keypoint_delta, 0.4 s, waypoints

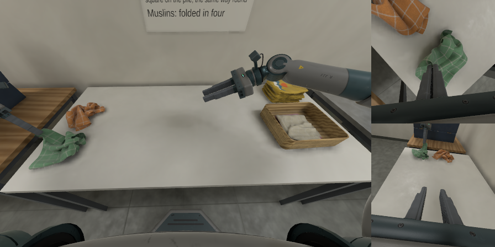R 87 327 442, -88 47 4, 4 0 100, 33. L -678 466 354, 35 93 -3, 86 -34 -39, 2. Base. Head 0 49. Camera 576, 0 75 66, 100 0 0

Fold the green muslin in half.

R500500500 L520434497480508501490502503 B500500500 E500499
